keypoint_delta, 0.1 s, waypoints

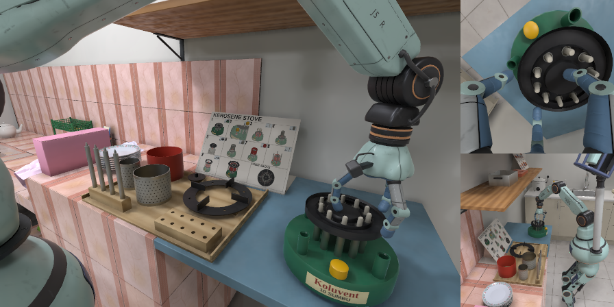R 284 249 376, 0 100 0, 1 0 100, 90, tips 0 -52 146, 48 28 146, -45 26 146. Base. Camera 406, 0 32 95, 100 -1 0

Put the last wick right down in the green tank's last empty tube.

R500501499501499506501499495t500500500i493496501m500500500 B500500500
